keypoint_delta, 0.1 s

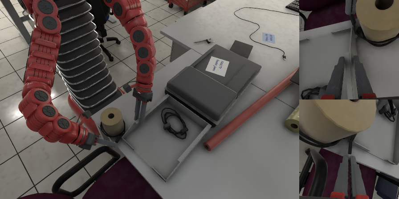R -139 700 291, 65 75 10, 70 -56 -44, 3. L -32 666 394, -14 85 -51, -69 29 67, 19. Camera 730, 2 80 60, 100 -2 0

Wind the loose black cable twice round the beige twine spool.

R500499500502499499496504503 L500501500504497495496501503
